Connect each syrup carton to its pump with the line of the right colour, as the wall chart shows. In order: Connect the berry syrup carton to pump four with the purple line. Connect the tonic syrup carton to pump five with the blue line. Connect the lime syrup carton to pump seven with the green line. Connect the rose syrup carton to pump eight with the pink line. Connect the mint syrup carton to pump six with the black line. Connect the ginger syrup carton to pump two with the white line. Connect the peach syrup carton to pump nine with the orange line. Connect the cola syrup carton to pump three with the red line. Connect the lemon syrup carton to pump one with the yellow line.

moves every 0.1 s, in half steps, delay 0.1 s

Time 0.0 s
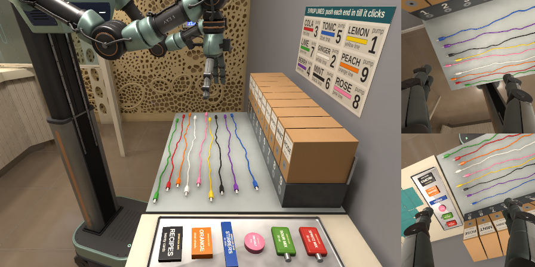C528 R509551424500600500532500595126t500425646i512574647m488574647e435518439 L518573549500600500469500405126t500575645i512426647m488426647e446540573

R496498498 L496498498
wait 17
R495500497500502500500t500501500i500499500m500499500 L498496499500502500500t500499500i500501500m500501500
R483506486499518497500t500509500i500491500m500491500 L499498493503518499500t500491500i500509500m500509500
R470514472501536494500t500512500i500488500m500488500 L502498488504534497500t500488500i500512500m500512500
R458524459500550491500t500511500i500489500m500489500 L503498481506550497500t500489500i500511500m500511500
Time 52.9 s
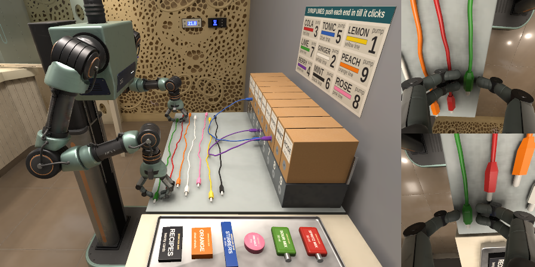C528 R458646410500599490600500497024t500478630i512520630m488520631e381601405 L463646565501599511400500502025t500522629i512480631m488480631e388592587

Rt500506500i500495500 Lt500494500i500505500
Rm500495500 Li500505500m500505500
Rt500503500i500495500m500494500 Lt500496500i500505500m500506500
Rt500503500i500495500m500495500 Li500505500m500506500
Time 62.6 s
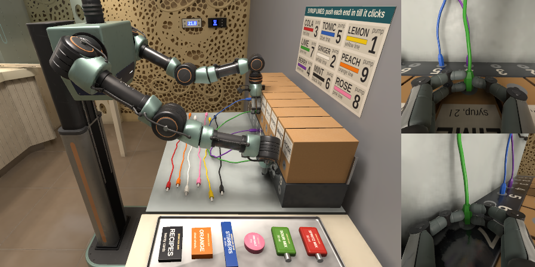C528 R561638451516568571501428569008t500486630i512511631m488511632e477576417 L563613514505600499507501600008t500514630i512489631m488489631e484568527

R506496497 L509496500
R496494498 L497496501
R492496498 L493496501
R488496498 L490496501
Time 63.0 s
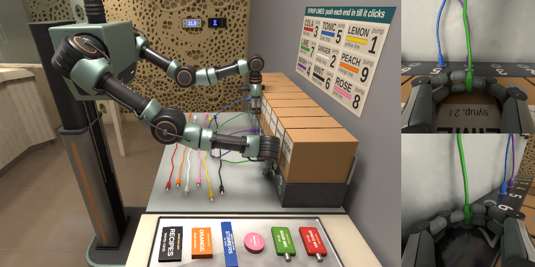C528 R561638451516568571501428569008t500486630i512511631m488511632e473581417 L563613514505600499507501600008t500514630i512489631m488489631e482571527

L490496501
hold
hold
hold
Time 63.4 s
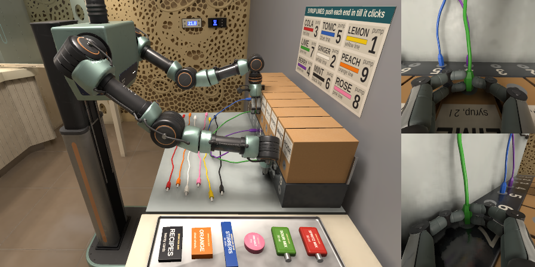C528 R561638451517568571500428569008t500486630i512511631m488511632e472582417 L563613514506600499507501600008t500514630i512489631m488489631e482572527

R494496499t500517488i500487492m500485490 L496496500t500484488i500513491m500515491
R496496498t500507496i500494497m500494497 L500496500t500493496i500505497m500506497
Rt500499500i500501500m500501500 Lt500501500i500499500m500499500
R496494495t500498500i500502500m500502500 L500494500t500502500i500498500m500498500
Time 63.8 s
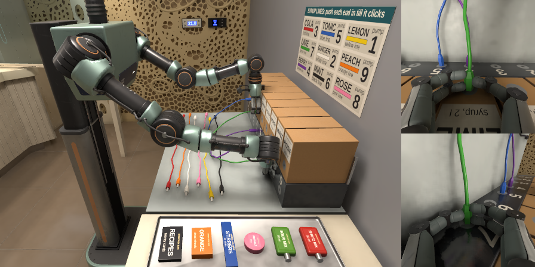C528 R561638450516568571500428569008t500485631i512511631m488511632e473581417 L563613514505600499507501600008t500514630i512489631m488489632e482571527

R494490486t500497500i500504500m500504500 L500494500t500504500i500497500m500497500
R491484470t500496500i500504500m500505500 L497492501t500504500i500496500m500496500
R484474450t500490499i500511499m500511499 L488482501499500497500t500506500i500492500m500491500
R476464435t500492500 L479472500496500495500t500504499m500493499
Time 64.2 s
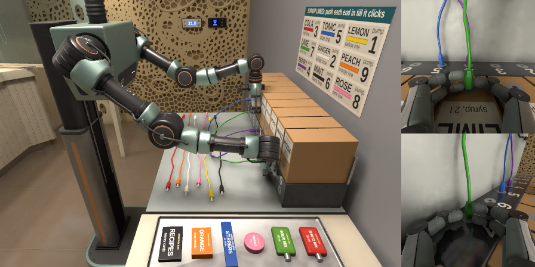C528 R559635444517568571501428569019t500480630i512516631m488517632e470583413 L562611514506600499507501600018t500519630i512484631m488484632e482571527

R470450434t500495499 L468474501486500488500i500495499
R464442440i500503500 L459476505478498481500
R460432451500500500500 L449484514473492479500
R452416458500502500500 L439490524467482478500
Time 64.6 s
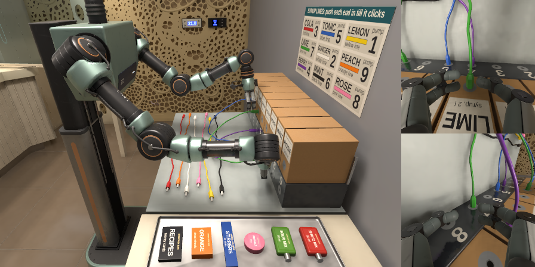C528 R552623431517569571501428570031t500475629i512523630m488523631e463587403 L555606515519597485505514599025t500522629i512480630m488480631e472584529

R446416464500508504500t500504500m500499499 L432494538466470484500
R439430470498520512500t500507498i500497499m500495498 L428496554465454497500
R434450471494536520500t500503500i500499500m500498499 L428498566471442507500
R428474473493548526500t500505498i500495498m500495498 L429500569485436508500
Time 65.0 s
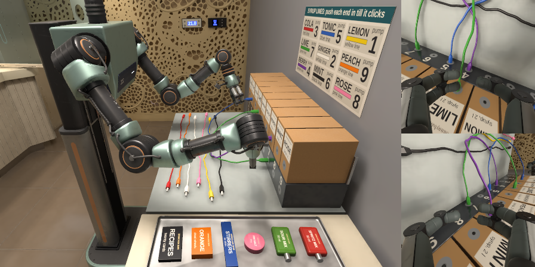C528 R542609424521571567513430570025t500479628i512522630m488521630e455590395 L542605523531591471481535592025t500522629i512480630m488480631e460596540

R427486472494556528500t500508496i500492497m500493497 L429500569490436510500
R425492471492560532500t500498501i500499501m500500501 L430500571479436518500
R423492470491562534500 L430500576472434523500
R424494473491564534500t500494503 L431500578472432526500
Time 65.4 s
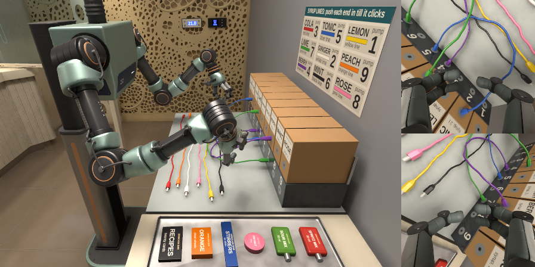C528 R524607417530582549559444558021t500481628i512519630m488518630e435592381 L526605540534591475434542563025t500522629i512480630m488480631e444601566

R424492473491564534500 L430500576477434531500
R427494472492562532500 L433498570482436538500
R426494469492562532500 L438498564488440539500
R430494469492562532500 L449496552500448530500
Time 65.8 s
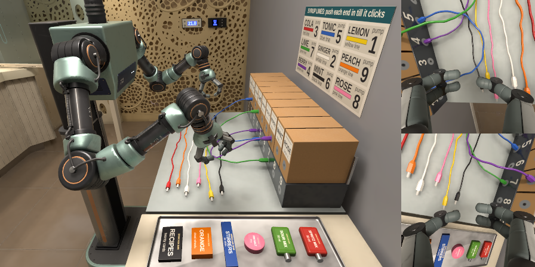C528 R508606410528591529590464525024t500478629i512520631m488520630e424587370 L511605555522595477406527519025t500522629i512480630m488480631e434589594

R434494471492558532500 L461498538508462518500
R443496476493548526500 L482498517507482508500
R459496483495532518500
R480498491497516510500
